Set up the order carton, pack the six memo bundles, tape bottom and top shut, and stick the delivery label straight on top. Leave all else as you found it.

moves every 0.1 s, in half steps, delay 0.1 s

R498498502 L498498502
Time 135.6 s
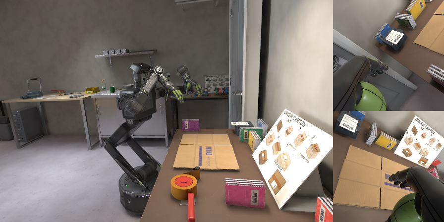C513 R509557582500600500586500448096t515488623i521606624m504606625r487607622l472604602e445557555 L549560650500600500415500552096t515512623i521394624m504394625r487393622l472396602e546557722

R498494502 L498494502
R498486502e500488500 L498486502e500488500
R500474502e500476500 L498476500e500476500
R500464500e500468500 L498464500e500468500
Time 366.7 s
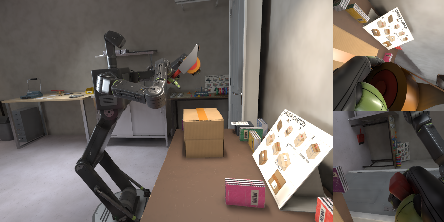C513 R517532579563575518484490598057t515464606i519533575m506538566r491533564l483529581e485532481 L541499573474486404436428528096t518512623i521386620m504392625r487395622l473401605e484517674

Ri501503496m499503498r500503496 Lt500502500i500498498m500495497r500495497l500496498
Rm499504497 Lt499512495i500489490m500484488r501484490l498482487
Ri501503496r499503495l502500498 L498498500t500522486i500485485m500480483r501478484l496473474
Ri500503496 Lt499521485m500483483r502476480l497476476
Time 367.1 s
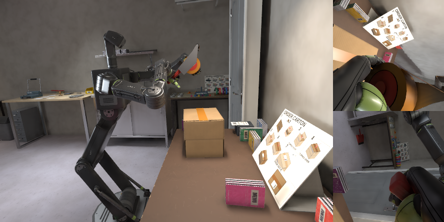C513 R517533579563575519484489598059t515464606i520536570m505539566r491534563l483529581e485533480 L541498573473486405437428528096t517517622i521381616m504384621r487387618l472395602e484517674

Ri500503496m499504496r498502493l502501497 Lt500513488i500495495m500492492r501486487l499490489
Ri500503496 Lt497504494i500500501m500499499r500497497
Lt497500498m500502502r499503503
Ri501504497m501501498r500504496 Lt499500499m500502502l500501501
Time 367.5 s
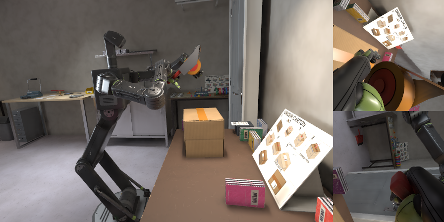C513 R517533579562576520485487598061t515464606i520539566m505539566r490533563l483529579e485533480 L541498574473486405437428528096t516537607i521369605m504368606r488365600l469374582e484517674

Rm501502497l502501498 Li500501501
Rm501503495 Lr500501501
Ri500503497l502501497
Ri500503496r499503494l501501496
Rm499503494r498502493l501497491
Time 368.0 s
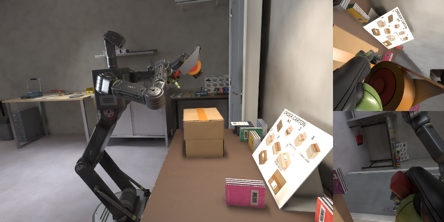C513 R517533579562576520485487598061t515464606i521541565m506539565r491534563l483530577e485533480 L541498574473486405437428528096t515537606i521370607m504370608r487369604l469375583e484517674

Ri500503495l500496489
Rm498503494r497502492l499496489
Rm498503495l499497489
Ri500503495r498502493l501500492
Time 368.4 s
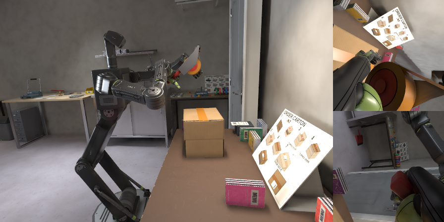C513 R517533579562576520485487598061t515464606i520541565m505539564r490533562l481527567e485533480 L541498574473486405437428528096t515537606i521370607m504370608r487369604l469375583e484517674

Rm500504496r499503494
hold
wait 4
R498492498
hold
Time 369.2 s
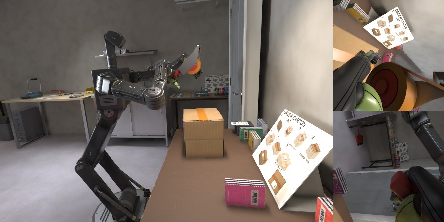C513 R517533579562576520485487598061t515464606i520541564m505539565r490533562l480527560e485533480 L541498574473486405437428528096t515537606i521370607m504370608r487369604l469375583e484517674

hold
R496496499
hold
L497498504
L506502533
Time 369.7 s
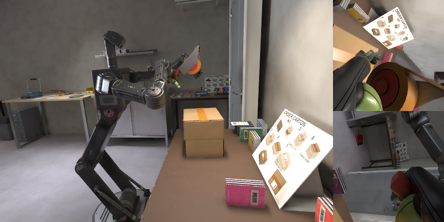C513 R518532579562576520485487598061t515464606i520541564m505539565r490533562l480527560e485533480 L541498574473486405437428528096t515537606i521370607m504370608r487369604l469375583e484517674

L515506565e485506520
L517510579e483508522
L519508579e485506518
L520508577
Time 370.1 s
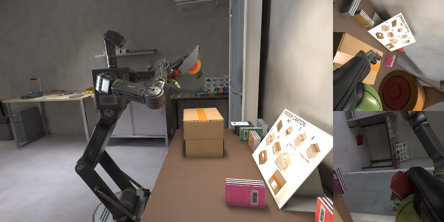C513 R518532579562576520485487598061t515464606i520541564m505539565r490533562l480527560e485532480 L545500588473486405437428528096t515537606i521370607m504370608r487369604l469375583e481518678

L516510571
L508502542
L500498512
hold
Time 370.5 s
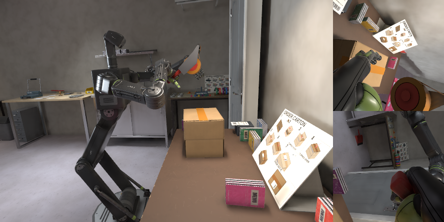C513 R518532579562576520485487598061t515464606i520541564m505539565r490533562l480527560e485533480 L548502600473486405437428528096t515537606i521370607m504370608r487369604l469375583e478520681

hold
hold
Ri501502499m500502499r500504498l502506502
Ri501504498m501503498r501505498l503507503
Ri502504498m501504498r501505499l503507502
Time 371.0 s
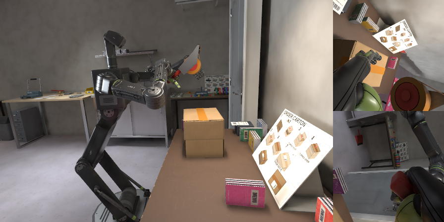C513 R518532579562576520485487598061t515464606i520541565m505539565r490533562l480527561e485533480 L548502600473486405437428528096t515537606i521370607m504370608r487369604l469375583e478520681

Rr500504497l502507502
Ri501503496m500503496r499503495l501505500
Ri500502495m499503495r497501492
hold
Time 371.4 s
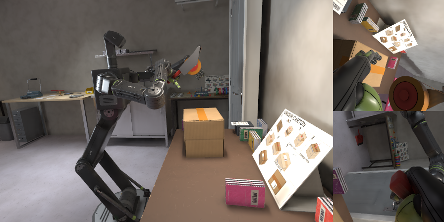C513 R518532579562576520485487598062t515464606i522542566m506540566r492536564l481535565e485533480 L548502600473486405437428528096t515537606i521370607m504370608r487369604l469375583e478520681

hold
hold
Lt504497503i500499499l500500501
Lt532477511i502496497m500495501r500499500
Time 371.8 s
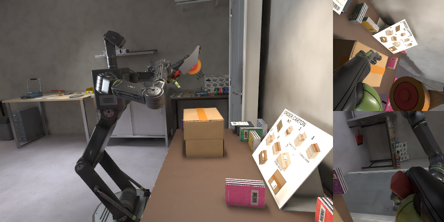C513 R518532579562576520485487598062t515464606i521541565m506540565r491535563l480535564e485533480 L548502600473486405437428528096t515537606i521370607m504370608r487369604l469375583e478520681

Lt559444506i504491494m500488500r499495499l499500501
Lt563412487i505489492m500483498r497493498l496501501
Lt532396465m501483493r496489494l493501501
Lt491409459m501490495r496493496l492502501
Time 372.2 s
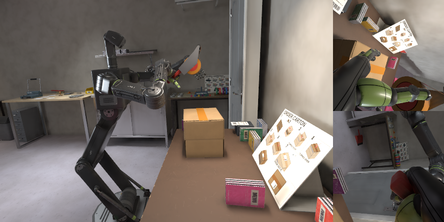C513 R518532579562576520485487598062t515464606i521541565m506540565r491535563l480535564e485533480 L548502600473486405437428528096t572489614i525362601m504358608r486364603l468376584e478520681

Lt473444474i501497498l495501501
Lt474475492r499499499
Lt486492500m500499500r500498499l499501500
R501488494506502503500 L495502495505502493500t492496500i500499499l499500499
